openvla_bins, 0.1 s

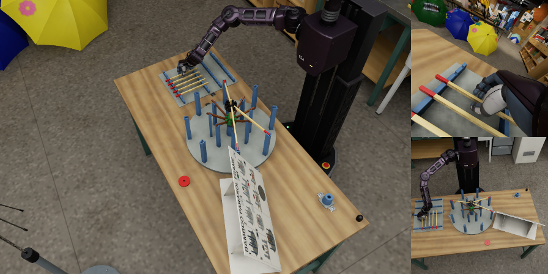R -137 -358 1864, -19 68 71, -48 -69 54, 15, tips 12 25 104, 20 53 105, 6 53 105, -8 33 55, -18 33 50. Base. Camera 1310, -6 -58 -81

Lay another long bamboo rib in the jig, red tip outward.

128 128 128 128 128 128 19 128 130 128 128 126 128 128 126 128 128 128 128 128 128 128 128 128 128
